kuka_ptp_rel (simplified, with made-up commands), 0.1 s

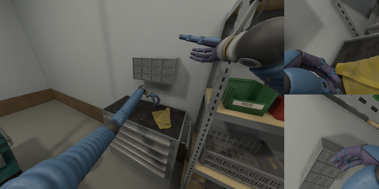R joints 86 37 -45 136 -143 90 -8, 563 -27 1567, 57 80 15, 79 -50 -36, 116, tips 15 -27 139, 23 111 142, 6 111 142, -11 111 137. L joints 60 15 -25 55 68 -75 -37, 978 150 1015, 0 -26 -97, -59 78 -20, 30, tips 15 -19 144, 23 -64 142, 6 -64 142, -11 -65 137. Torso joints 462. Head 17 24. Camera 87 27 1544, 87 27 -42, 30 -95 0

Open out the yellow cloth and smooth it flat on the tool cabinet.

L: PTP_REL {A1 0.35, A2 0.15, A3 -0.03, A4 -1.00, A5 0.79, A6 -1.60, A7 -1.63}
L: GRIP(29.6)
